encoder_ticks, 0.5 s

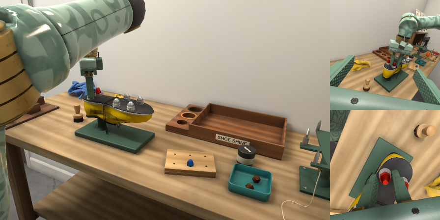R joints 117 -8 -108 70 -97 90 -96, 507 94 917, 2 1 -100, 61 79 2, 27. L joints -19 29 63 142 -83 75 -60, 348 337 1055, 75 -65 -7, -65 -76 -1, 110. Torso joints 238. Base. Camera -1 -551 1189, 76 52 -38, 57 -82 3
3376,1958,816,2844,948,3076,957,27,1833,2381,2766,3660,1103,2902,1367,110,238,0,0,2048

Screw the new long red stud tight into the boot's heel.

3386,1954,803,2844,967,3065,398,0,1833,2381,2767,3661,1103,2902,1368,110,238,0,0,2048
